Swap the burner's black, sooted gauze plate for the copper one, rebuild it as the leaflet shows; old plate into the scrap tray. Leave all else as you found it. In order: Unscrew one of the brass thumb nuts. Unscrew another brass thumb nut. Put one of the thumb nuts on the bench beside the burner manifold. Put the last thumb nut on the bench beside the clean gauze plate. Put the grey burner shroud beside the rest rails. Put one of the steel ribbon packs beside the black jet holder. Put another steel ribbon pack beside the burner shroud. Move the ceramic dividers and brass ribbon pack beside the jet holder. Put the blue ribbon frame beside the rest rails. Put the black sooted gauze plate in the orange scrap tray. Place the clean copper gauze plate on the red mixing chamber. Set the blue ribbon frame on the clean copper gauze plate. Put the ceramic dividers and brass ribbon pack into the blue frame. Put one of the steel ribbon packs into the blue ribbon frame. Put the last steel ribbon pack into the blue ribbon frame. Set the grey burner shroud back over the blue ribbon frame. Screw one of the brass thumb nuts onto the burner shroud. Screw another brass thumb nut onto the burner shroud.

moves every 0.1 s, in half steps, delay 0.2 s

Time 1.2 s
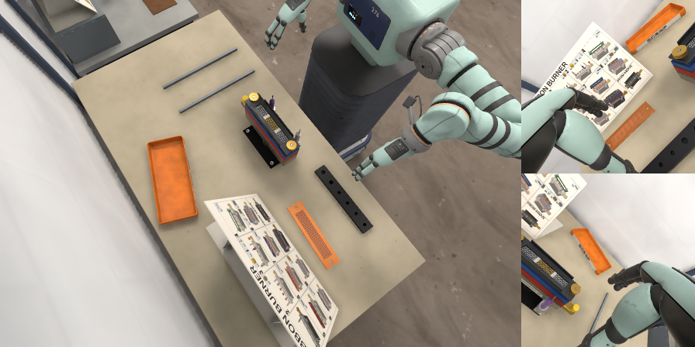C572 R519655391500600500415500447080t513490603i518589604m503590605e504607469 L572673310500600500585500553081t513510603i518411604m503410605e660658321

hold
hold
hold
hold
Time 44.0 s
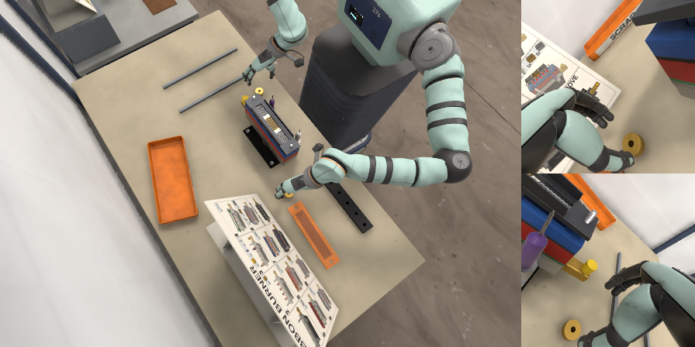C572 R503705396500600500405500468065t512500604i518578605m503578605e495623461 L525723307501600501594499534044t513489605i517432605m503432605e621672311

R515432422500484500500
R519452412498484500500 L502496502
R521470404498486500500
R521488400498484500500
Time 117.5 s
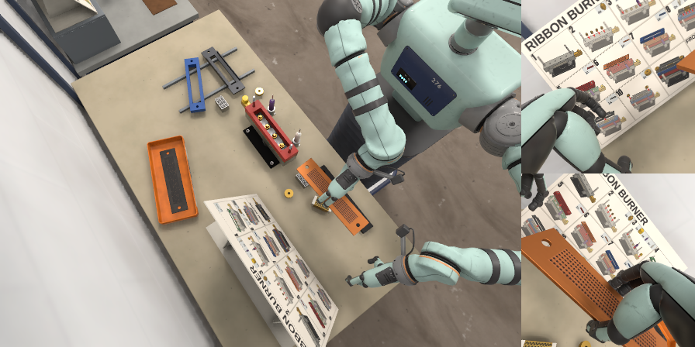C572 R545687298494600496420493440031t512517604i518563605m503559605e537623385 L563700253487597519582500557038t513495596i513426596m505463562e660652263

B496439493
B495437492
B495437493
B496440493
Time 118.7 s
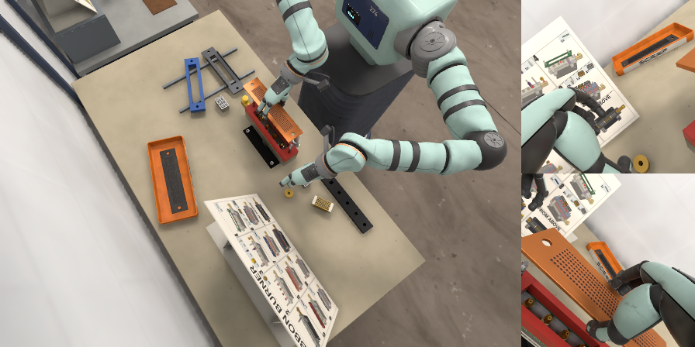C572 R510687355495600495418493444031t512517604i518563605m503559605e510623438 L526699310488598519585500553038t513495596i513426596m505463562e626652312

hold
hold
hold
hold
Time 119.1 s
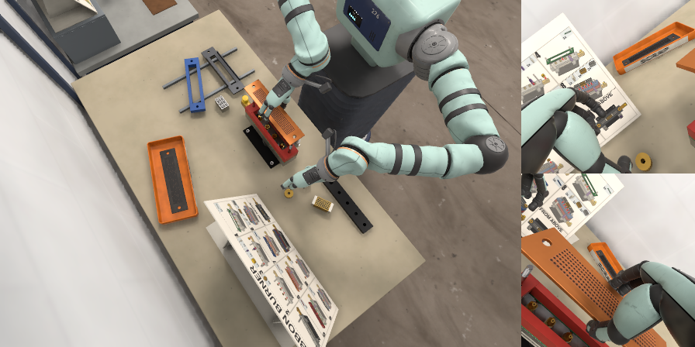C572 R511687354494600496418493444031t512517604i518563605m503559605e509623438 L527699309488597519585500553038t513495596i513426596m505463562e626652312

hold
hold
hold
Lt500501501i500499502m500500502
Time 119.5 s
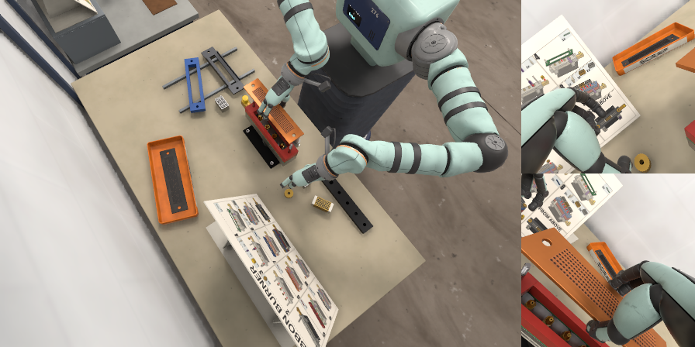C572 R511687354494600496418493444031t512517604i518563605m503559605e510623438 L527699309488597519585500553038t513495596i513426596m505463562e627652312

Rt503514497 Lt500504505i500495506m499498514
Lt500509508i502490508m499486532
Lt503513506i504488505m498460539
Lt501511503i504494503m499451528
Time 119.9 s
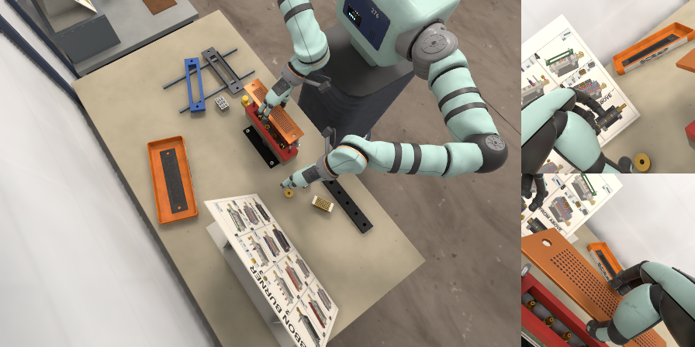C572 R511687354494600496418493444031t513518604i518563605m503559605e509623438 L527699309488597519585500553043t513498599i513422601m505463571e626652312

Lt499506500i503496500m499464510
Lm500480501
Rt500513498 Lm500492499
hold
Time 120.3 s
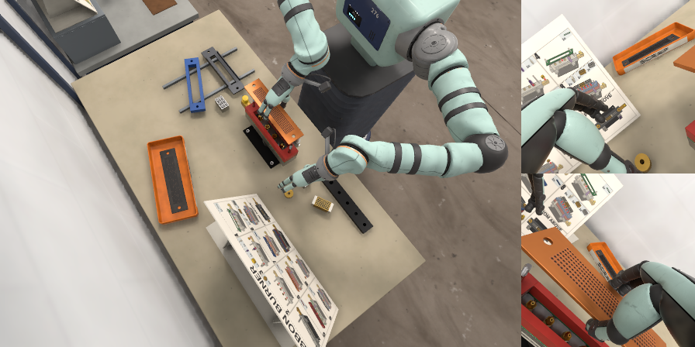C572 R511687354494600496418493444030t514518603i518563605m503559605e510623438 L527699309488597519585500553081t513510603i518411604m503416606e626652312

Lt500497501i500501501m500501500
R502512502 L510500500496512500500t500495501m500501500
R502536500498500504500 L522508494494526500500t500490503i500504502m500502501
R502546500498498506500 L532516488492534500500t500499501i500502501m500503500
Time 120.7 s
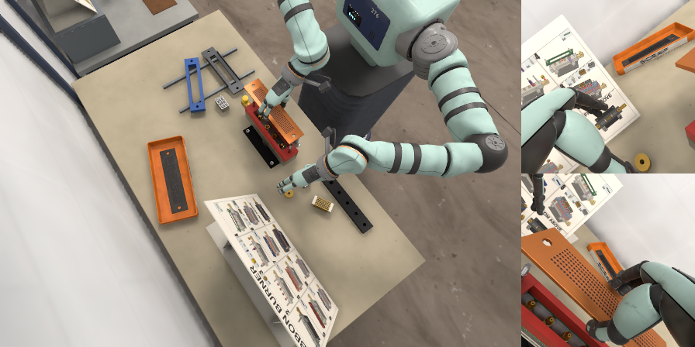C572 R511687354494600496418493444031t513517604i518563605m503559605e509624438 L527699309488597519586500552081t513509604i518412605m503411605e627652312

R502542500498498504500 L538524486490538500500
R502526502 L542530488490538500500
L542530486492538500500
L540532486492538500500
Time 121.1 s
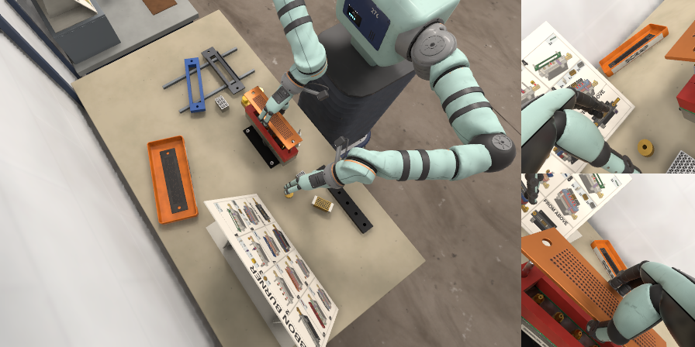C572 R511698353492600495418490443031t513517604i518563605m503559605e509628435 L534704306493599515596502528079t513506605i518415606m503414605e634653313

L540532488490536498500
L540532488490536498500
L538534486490538500500
L536534488490538500500
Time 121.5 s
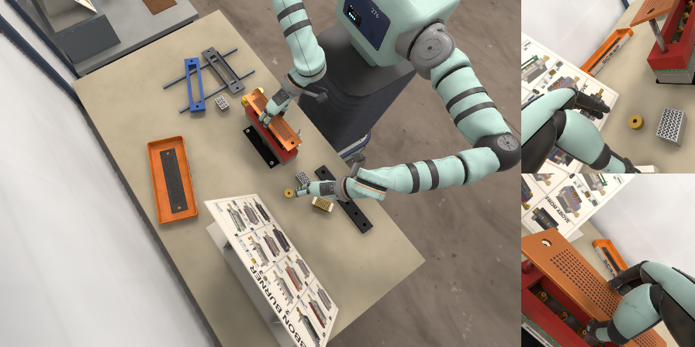C572 R511698354492599495418490443031t513517604i518563605m503559605e509628435 L543712302497599510600503500079t513507604i518416606m503414605e638655313

L534530490490538498500
L526524494490538498500
L518520496492536500500
L512512500494526500500
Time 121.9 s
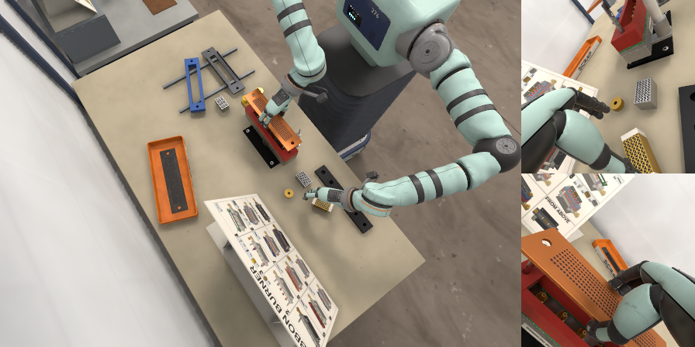C572 R511698354492599495418490443031t513517604i518563605m503559605e509628435 L551720299499600503596502472079t513507604i518416606m503414605e639659313

hold
hold
hold
hold
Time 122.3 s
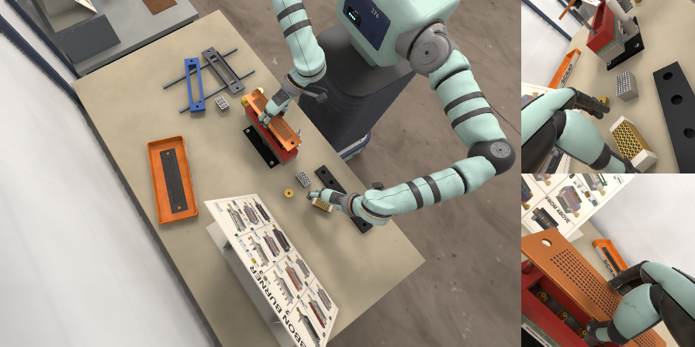C572 R511698354492599495418490443031t513517604i518563605m503559605e509628435 L553723298500600500590500457079t513507604i518416606m503414605e638660313

R502498502498502502500
R502502502498504502500
R502502502
R502502502
R500502504
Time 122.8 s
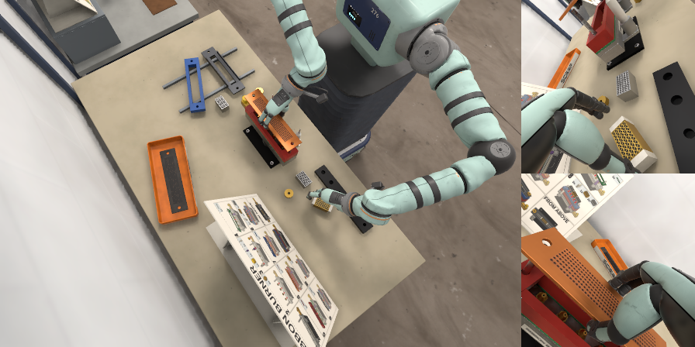C572 R511699353491599494418489444031t513517604i518563605m503559605e510629434 L553723298500600500591500458079t513507604i518416606m503414605e638660313

R500502504
hold
hold
hold
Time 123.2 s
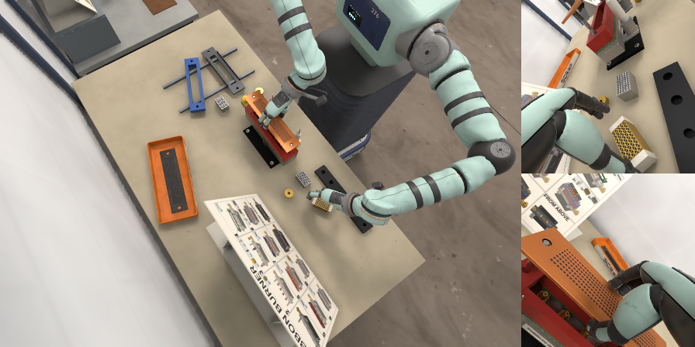C572 R511700353491599494417489445031t513517604i518563605m503559605e510629434 L553723298500600500591500458079t513507604i518416606m503414605e638660313

hold
hold
R502494506
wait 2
Rt503514498m501497499
hold
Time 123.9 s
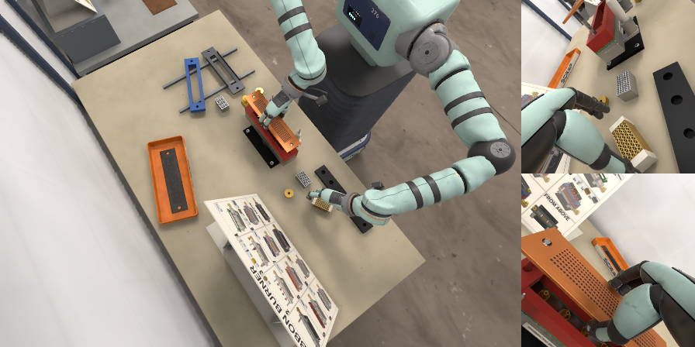C572 R511700354491599494418489445031t513517604i518563605m504559605e509629434 L553723298500600500591500458079t513507604i518416606m503414605e638660313

hold
R502498502t502515497i499487497m500497499
R500502502t501512498i499490498m500498499
R500502502t500504500i500497500m500499500
R502504504t500499500i500501500m500501500
R502510504t500499500i500501500m500502500
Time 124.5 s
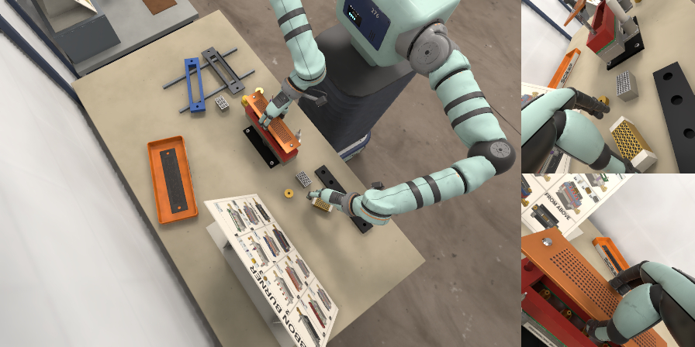C572 R511701353491599494418489445032t514517604i518563605m504559604e509630434 L553723298500600500591500458079t513507604i518416606m503414605e638660313

R500514504t500499500i500501500m500502500
R500514504
R500512504
R502510502t501502500
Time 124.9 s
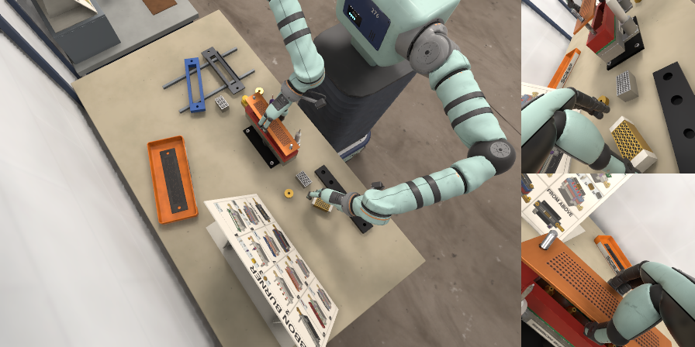C572 R511705353491599494418489445038t513513604i518566605m504561605e509632433 L553723298500600500591500458079t513507604i518416606m503414605e638660313

R502508502t501500500i500501500m500502500
R502504504t500493500i500508500m500512500
R500500504t500489500i500511500m500516500
R500500504t499489500i499509500m499515500 L500498502
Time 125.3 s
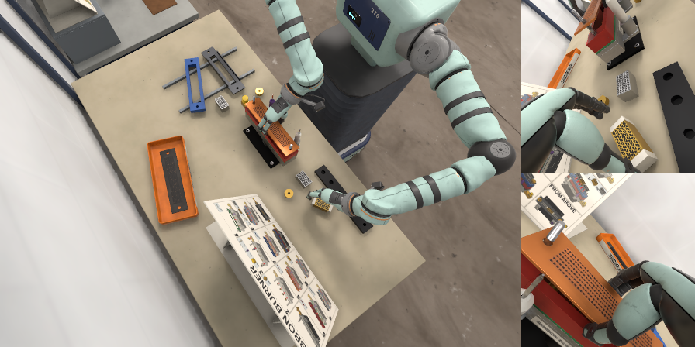C572 R511708353491599494418489445043t514511604i518569605m504565605e509633432 L553722298500600500591500458079t513507604i518416606m503414605e638660313

R500500504i499502500m499507500
Rt499500500m499499500
R502498502t500502500i500498500m500496500
Rt500503500
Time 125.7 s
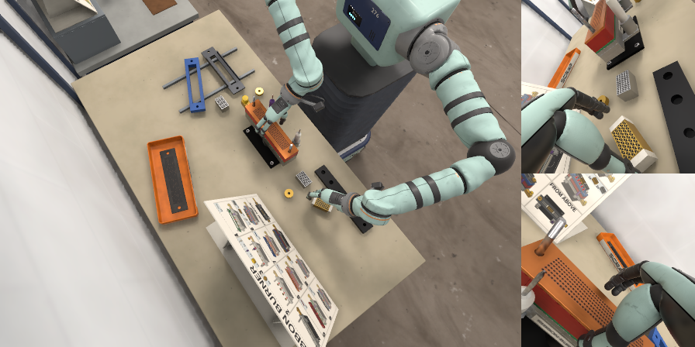C572 R511708353491599494418489445063t513501604i517576605m503578605e509634432 L553723298500600500591500458079t513507604i518416606m503414605e638661313

hold
hold
hold
R500480504
R498460504t500497500i500503500m500503500
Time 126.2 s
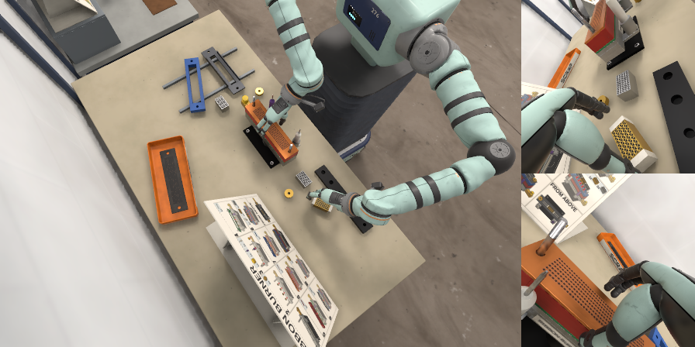C572 R511708353491599494418489445059t513504604i518575605m503575605e509634432 L553723298500600500591500458079t513507604i518416606m503414605e638661313

R492440510500504498500t500496500i500504500m500504500
R482428520500510498500i500503500m500503500
R462432536502512498500
R441448551502510498500
